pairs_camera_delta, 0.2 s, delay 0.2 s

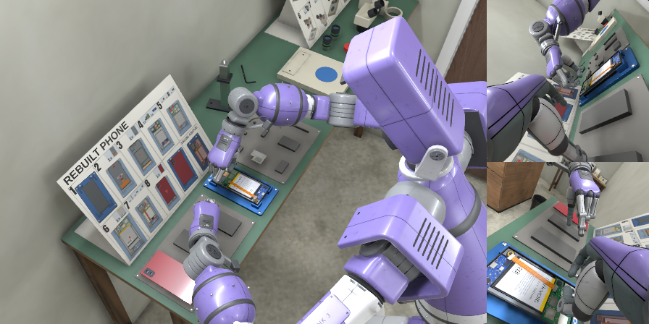R -49 39 1378, -2 63 78, -54 65 -54, 8, tips 17 30 106, 18 64 108, 7 43 75, -10 40 66. L -104 149 1277, -26 14 95, -18 96 -19, 55, tips 15 1 125, 15 -94 126, 6 -44 74, -10 -40 66. Base. Camera 1159, 0 -61 -79

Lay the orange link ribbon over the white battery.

R: position x=+36 y=+15 z=-20 rotation rx=+0.1 ry=+2.5 rz=+2.9 grip=+1 thumb thumb_x=+0 thumb_y=+0 thumb_z=+0 index index_x=-1 index_y=+0 index_z=+0 middle middle_x=+0 middle_y=+0 middle_z=+0 ring ring_x=+0 ring_y=+0 ring_z=+0 | L: position x=+0 y=+0 z=+0 grip=-1 index index_x=+0 index_y=+0 index_z=+0 middle middle_x=+0 middle_y=+0 middle_z=+0 ring ring_x=+0 ring_y=+0 ring_z=+0 | base forward=+0 left=+0 turn_left=+0.0
